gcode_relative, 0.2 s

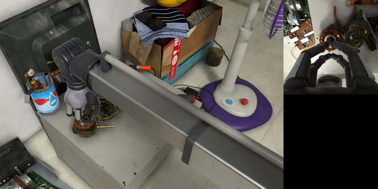R 64 970 85, 0 0 -100, 100 -1 0, 2, tips 18 -10 146, 18 9 146, -18 6 145, -18 -5 145. Camera -227 496 758, 52 44 -73, 65 -76 0

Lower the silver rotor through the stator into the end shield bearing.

G91 G1 X0.0 Y0.0 Z-2.3 A0.0 B0.0 C0.0 S0.0
